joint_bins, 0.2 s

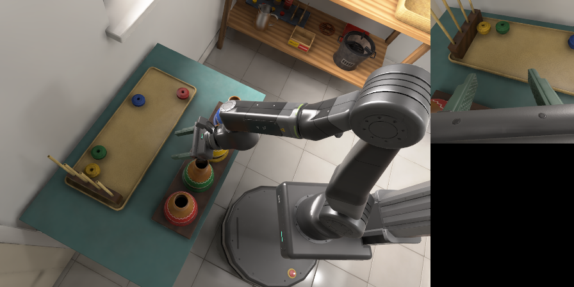R joints 32 30 103 94 22 68, 546 -195 196, 79 -4 -61, -6 -100 -1, 70. Torso joints 483. Base. Camera 524 130 991, -11 -39 -91, -99 -1 13

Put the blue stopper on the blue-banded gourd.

131 140 107 104 123 156 162 128 128 128 128
